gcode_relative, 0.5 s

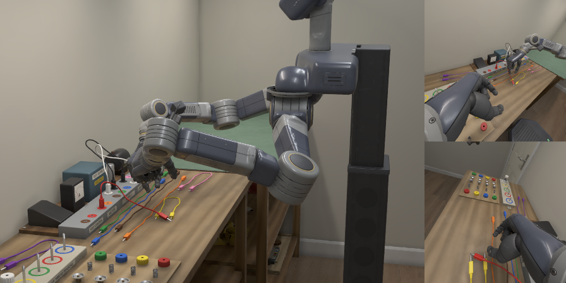R 493 137 111, -29 9 -95, 34 94 -1, 14, tips 15 27 124, 15 68 126, 6 43 74, -10 40 66, -21 39 60. L 357 419 241, -24 -67 -70, -94 34 0, 13, tips 15 -27 125, 15 -67 125, 6 -43 74, -10 -40 66, -21 -39 59. Base. Camera -113 1830 681, 24 -94 -24, -97 -24 0

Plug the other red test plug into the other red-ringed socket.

T1 G91 G1 X-11.4 Y-28.0 Z-45.2 A7.4 B16.7 C-8.0 S13.9
T2 G91 G1 X0.0 Y0.0 Z0.0 A0.0 B0.0 C0.0 S13.2
